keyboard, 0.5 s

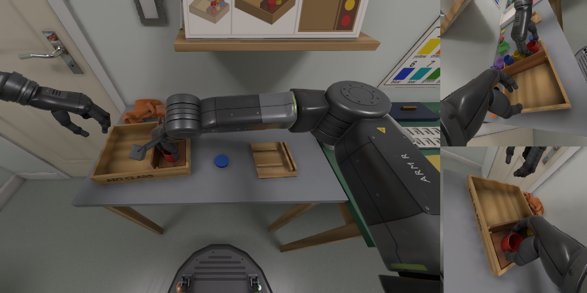R -156 393 282, 1 100 0, -76 1 65, 36, tips 15 19 124, 24 70 125, 7 71 125, -10 43 56, -22 42 51. L -371 328 316, 0 100 0, -91 0 -42, 35, tips 15 -22 124, 24 -71 125, 6 -72 125, -10 -40 66, -22 -39 59. Base. Head 0 42. Camera 469, 0 79 62, 100 0 0

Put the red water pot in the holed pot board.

R> f2 x15 thumb -1 0 0 index 1 1 0 middle -1 1 0
